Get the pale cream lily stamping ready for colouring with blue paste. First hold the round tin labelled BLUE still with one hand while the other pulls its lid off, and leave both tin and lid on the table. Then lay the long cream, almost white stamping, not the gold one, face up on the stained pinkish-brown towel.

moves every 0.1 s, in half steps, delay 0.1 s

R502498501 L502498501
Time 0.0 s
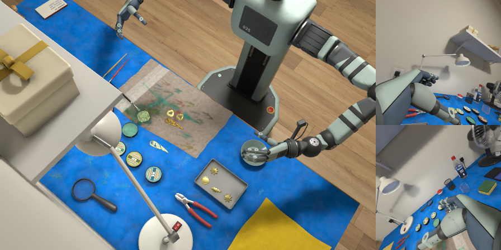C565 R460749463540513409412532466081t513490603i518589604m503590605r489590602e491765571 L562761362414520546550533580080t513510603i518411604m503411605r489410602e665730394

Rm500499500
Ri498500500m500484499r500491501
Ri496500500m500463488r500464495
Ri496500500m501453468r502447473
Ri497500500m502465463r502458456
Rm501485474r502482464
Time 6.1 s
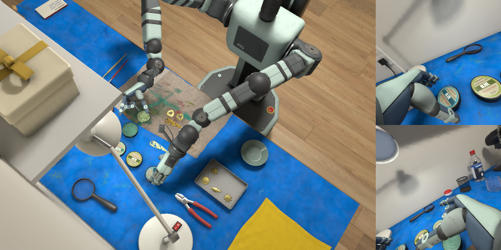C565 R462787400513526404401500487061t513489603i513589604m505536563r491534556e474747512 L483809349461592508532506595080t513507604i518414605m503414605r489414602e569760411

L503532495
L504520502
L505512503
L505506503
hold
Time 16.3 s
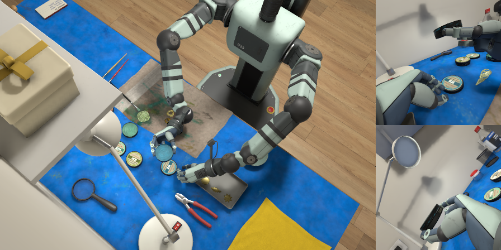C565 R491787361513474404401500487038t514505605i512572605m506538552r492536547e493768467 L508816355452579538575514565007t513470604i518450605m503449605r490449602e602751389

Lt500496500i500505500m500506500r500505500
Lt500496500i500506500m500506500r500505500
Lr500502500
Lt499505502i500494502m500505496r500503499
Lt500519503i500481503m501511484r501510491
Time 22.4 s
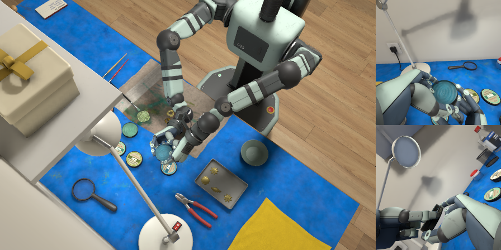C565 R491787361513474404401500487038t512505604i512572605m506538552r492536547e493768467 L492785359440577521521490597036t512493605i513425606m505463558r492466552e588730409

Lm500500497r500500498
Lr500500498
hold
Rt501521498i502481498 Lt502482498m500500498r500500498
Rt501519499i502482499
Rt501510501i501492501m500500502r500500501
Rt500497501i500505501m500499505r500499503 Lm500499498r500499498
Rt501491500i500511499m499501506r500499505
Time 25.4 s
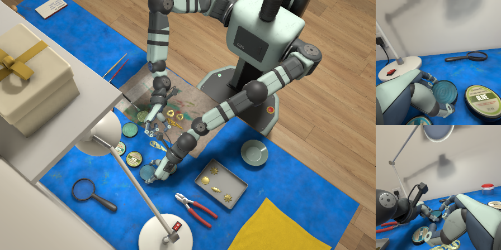C565 R487797382546546424420484442017t514519589i514560590m505537560r492534554e487738489 L478816351439579511518500598037t513493605i513425606m505462553r492465547e570763409

R499512515537478524500 L504508502
R499512517537478524500
R499514515536476526500 L505502503
R500514513535476523500
R500514513535478523500
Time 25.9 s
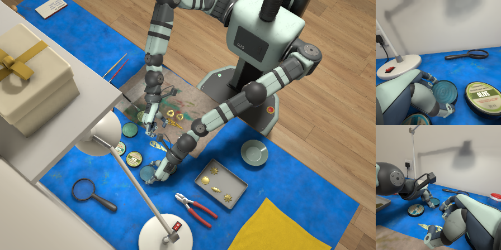C565 R486803388545578456439491421026t513513590i513565592m505537563r492534555e494730486 L477818351439579510518501598037t514493605i513425606m505462553r492465547e570763409

R501512512528482520500
R502508505518488513500
R501504503510494507500 L504500502
hold
hold
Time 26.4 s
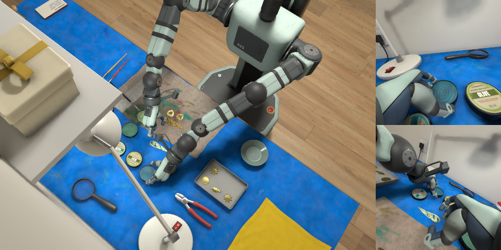C565 R485806390538590478449500414026t513513590i513565592m505537563r492534555e499729482 L477818350439579511518500598037t514493605i513425606m505462553r492465547e570764409

hold
hold
hold
R504500500
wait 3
R501502498 L504502502t499489499i500511500r500499500
R498504495 L504504502t500498500i500502500r500499500
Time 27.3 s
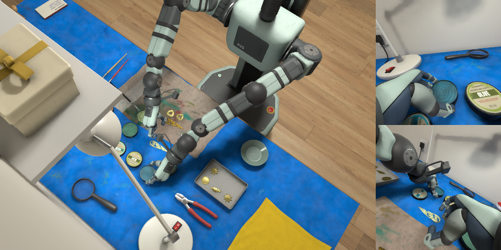C565 R485806390538590478449500414026t513513590i513565592m505537563r492534555e499729482 L477818350439579510518500598037t514493605i513425606m505462553r492465547e569764409

R495510491 Lt500501500i500499500r500501500
R494514490 Lr500501500
R490520484 Li500499500
R487522481500502500500 Lt500501500
R487526481 Lt500504500i500496500
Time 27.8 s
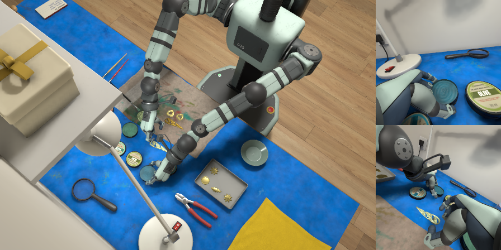C565 R483811386538590478449500414026t513513590i513565592m505537563r492534555e498734478 L478819350439579511518500598041t514496605i513423605m505462553r492465547e569764409

R488526483 Lt499510500i500493500m500500503r500501503
R491524487 L503492504t499511499m500501507r500501505
R494520490500502500500 L505482504t498509499i499498500m500501505
R496518494 L509468504t499502500m500501507r500500505
R499516497 L518456504499500502500t500498500m500500504
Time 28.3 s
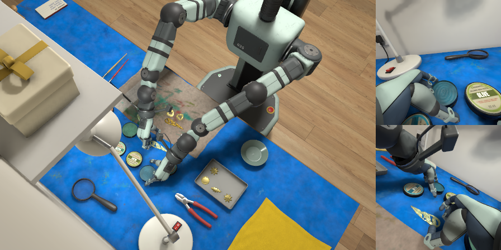C565 R480818382538590477448501415026t513513590i513565592m505537563r492534555e496741474 L478815351439579511517500598056t512508604i512416605m505463560r492466552e570760409

R502514501 L540452510497498505500i500501500r500500503
R502514501 L563452517497496507500
R502512501 L581452521496494509500
R502508501 L593456524498494510500
R502504501 L595460528498494510500
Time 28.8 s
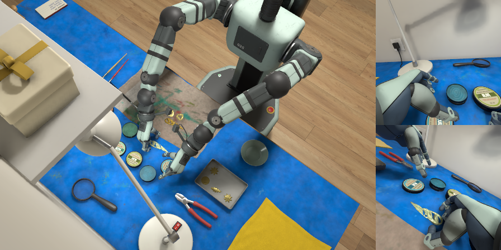C565 R480821382538590477448500415026t513513590i514565591m505537563r492534555e496744473 L496802354433574505513505599052t513505604i512417605m505463562r492466555e587736405

R502504501t501500500 L596460526498496510500
L597460524498494510500
L595462523498494510500
R503504504i499501500 L589464522496494509500
L582466519497494507500
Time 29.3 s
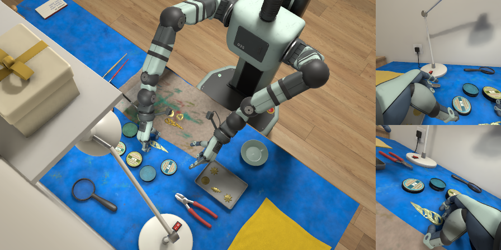C565 R480821382538590477448500415025t514513590i513565591m505537563r492534555e496744473 L522791361426567498506509599052t513505604i512417605m505463562r492466555e612720406

L559476515499496506500
Rt499500500 L537486511
L517492506499500502500
L504496502
hold
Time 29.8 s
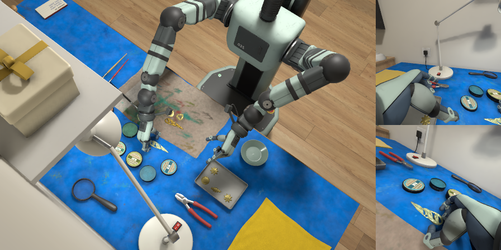C565 R480821382538590477448500415026t514513590i513565591m505537563r492534555e496744473 L531787363423564496504510599052t513505604i512417605m505463562r492466555e621717408

Rt499500501
hold
Ri499501501
Rt498500500
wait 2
Rt499503500i500497500
Rt500504500i501495500
R501502503
Ri500495500
Ri500495500
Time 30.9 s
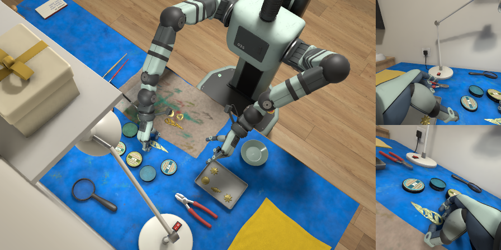C565 R480821382538590477448500415020t514516590i514561591m505537563r492534555e496744473 L531787363423564497504510599052t513505604i512417605m505463562r492466555e621717408

Rt500502500
Rt500503500i501495500
Rt500504500i501495500
Rt500505500 L500500500
R502502501i500496500
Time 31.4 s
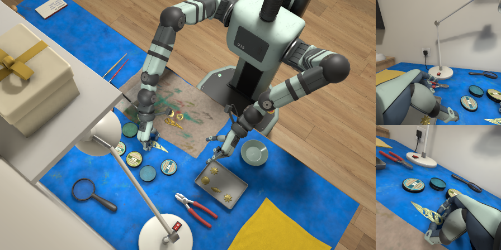C565 R480821382538590477448500415013t515519590i515553591m505537563r492534555e496744473 L531787363423564497504510599052t513505604i512417605m505463562r492466555e621717408

hold
Ri500497499m500500499
R501502503t500504499i501495498m500500497r500500498
hold
Rt499504498i501494498m500500497r500500497
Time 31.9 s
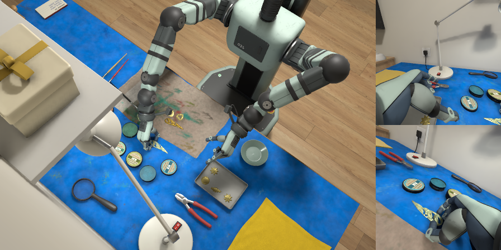C565 R480821382538590477448500415011t515521591i515554592m505537561r492534554e496744473 L530787363423564497504510599052t513505604i512417605m505463562r492466555e621717408

Rm500500497
hold
Rt499504498m500500497r500500498
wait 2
R502498501m500500498r500501498
R502494501
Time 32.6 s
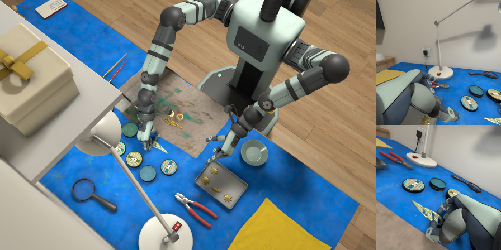C565 R480821382538590477448500415011t515522591i515554592m505537556r492534550e496744473 L530787363423564497504510599052t513505604i512417605m505463562r492466555e621717408

R505486503 L501498503
R511476505t500502499i501495498m500500501
R527468508m500500502r500500501
R545468512
R565476517
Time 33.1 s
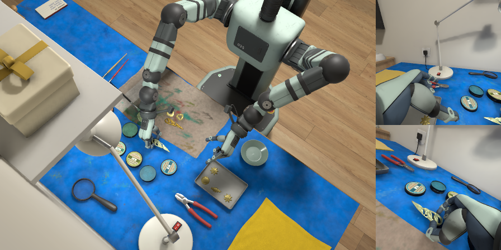C565 R484816383538590477448500415011t515522591i515554593m505537556r492535549e499737475 L530787363423564497504510599052t513505604i512417605m505463562r492466555e621717408

R580490522
R586498523498500499500
R583502522
R568508519
R550514515501500498500
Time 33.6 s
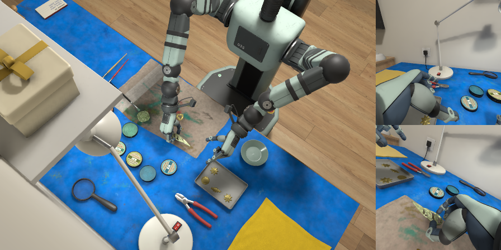C565 R505815389538589476448500415011t515522591i515554593m505537556r492535550e507728476 L531787363423564497504510599052t513505604i512417605m505463562r492466555e621717408

R531518510
R516520508
R509516504
R505510503
hold
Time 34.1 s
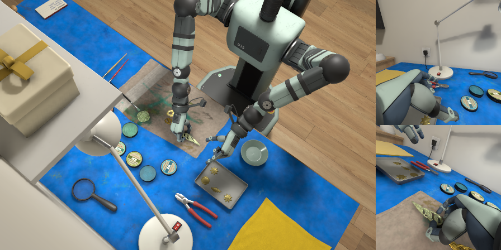C565 R512820390539589477448500415011t515522591i515554593m505537556r492535550e508729474 L530787363423564497504510599052t513505604i512417605m505463562r492466555e621717408

hold
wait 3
R496498503
hold
hold
hold
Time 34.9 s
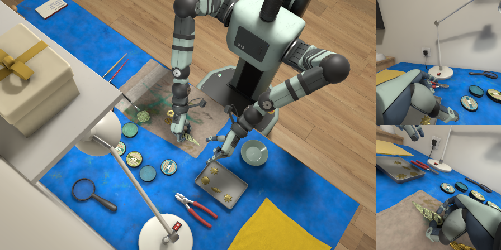C565 R511820390539589477448500415011t515522591i515554593m505537556r492535550e508729474 L531787363423564497504510599052t513505604i512417605m505463562r492466555e621717408

R501500503t499501499i500498499
R501502503t500501500i500499500
Rt500499500i500501500
hold
Rt500498500i500502500
Rt499496499i499506499m500500503r500499503
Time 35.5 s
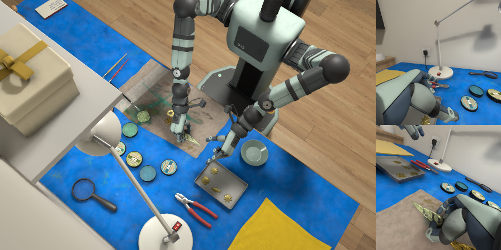C565 R511820390539589477448500415012t515521591i515555593m505537556r492535550e508729474 L531787363423564497504510599052t513505604i512417605m505463562r492466555e621717408

Rt499493500i499508499m500499504r500499504
Rt497491500i499510499m500500504r500499504
R501494503t497493500i499508499m500500503r500500503
R499488502t498497500m500500502
R498480504498502499500t500499499
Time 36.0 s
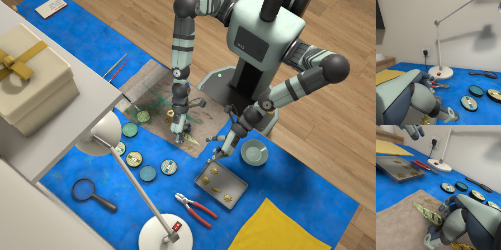C565 R511820390539589477448500415028t512511591i513566591m505537561r492534555e508728475 L530787363423564497504510599052t513505604i512417605m505463562r492466555e621717408

R495472506496504498500t501500499m500500501
R488468512493512497500
R479464517490518498500
R472464522486524496500
R468466525484530492500
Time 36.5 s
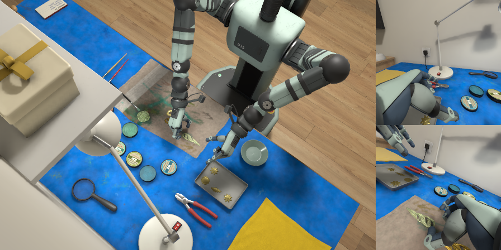C565 R508811393537587467439496421029t513511590i513567591m505537562r492534555e507723481 L531787363423564497504510599052t513505604i512417605m505463562r492466555e621717408

R465466528484532492500
R467466528484532492500
R467466528484532492500
R467466528484532492500
R467466527484532492500
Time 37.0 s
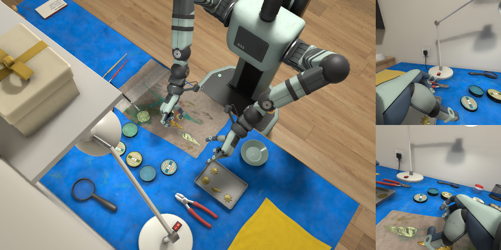C565 R498802399529577443417491445029t513511590i513567591m505537562r492534555e506717491 L530787363423564497504510599052t513505604i512417605m505463562r492466555e621717408

R468468525484532492500
R471470524485530495500
R475474519486524496500
R482482514491516496500
R489490510495510497500
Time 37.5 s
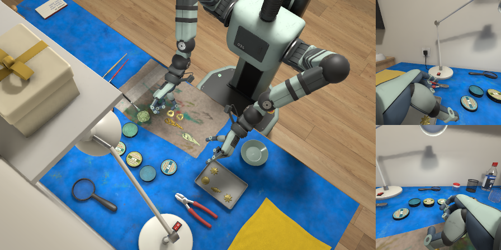C565 R489794405516566426405490470029t513511590i513567591m505537562r492534555e508714495 L531787363423564497504510599052t513505604i512417605m505463562r492466555e621717408

R496496505498506499500
R501498503
hold
hold
hold
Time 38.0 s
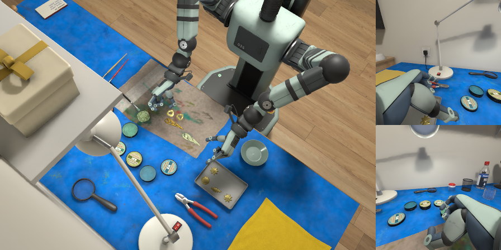C565 R488793406514565425404490474029t513511590i513567591m505537562r492534555e509714494 L530787363423564497504510599052t513505604i512417605m505463562r492466555e621717408

hold
hold
hold
hold
hold
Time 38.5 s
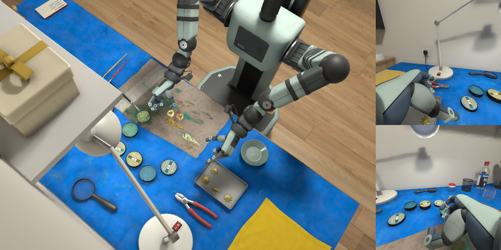C565 R488793406514565425404490474029t513511590i513567591m505537562r492534555e509714494 L530787363423564497504510599052t513505604i512417605m505463562r492466555e621717408

hold
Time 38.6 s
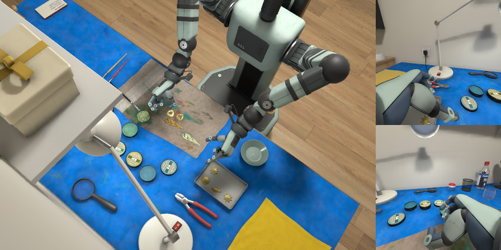C565 R488793406514565425404490474029t513511590i513567591m505537562r492534555e509714494 L530787363423564497504510599052t513505604i512417605m505463562r492466555e621717408

hold
hold
hold
hold
hold
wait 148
done
